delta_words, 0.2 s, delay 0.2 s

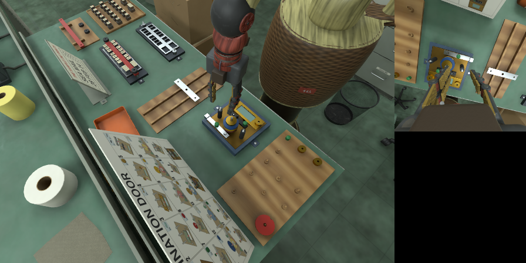R 56 507 372, 0 100 1, -85 0 53, 55. Base. Camera 635, -4 88 47, 100 4 0

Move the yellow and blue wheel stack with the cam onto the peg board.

R right 28 down 15 near 31 cw 15 B500500500
